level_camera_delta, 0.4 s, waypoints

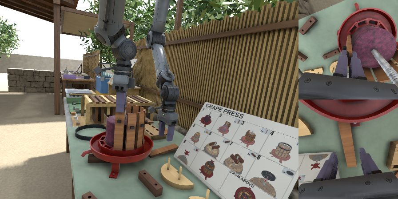R 106 308 772, 0 100 0, -54 0 84, 53. L -92 153 614, 0 100 -1, 4 1 100, 11. Base. Camera 396, 2 18 98, 100 -9 0

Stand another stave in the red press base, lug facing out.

R500500500500500500500 L500510499500500500489 B500500500
